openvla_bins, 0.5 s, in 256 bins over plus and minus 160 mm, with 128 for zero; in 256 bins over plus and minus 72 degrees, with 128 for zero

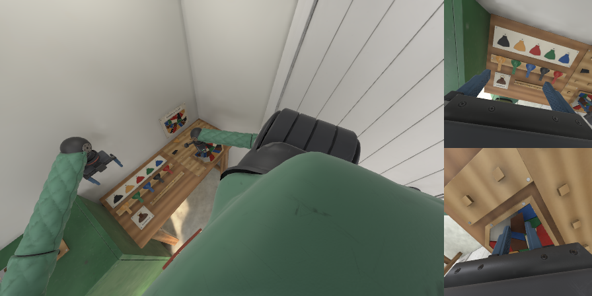R -155 40 1092, -1 60 80, -55 -67 50, 30. L -563 126 739, 0 61 80, 57 -65 50, 110. Base. Camera 929, 0 -60 -80

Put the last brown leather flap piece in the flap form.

131 136 130 128 126 125 66 128 128 128 128 128 128 255 128 128 128
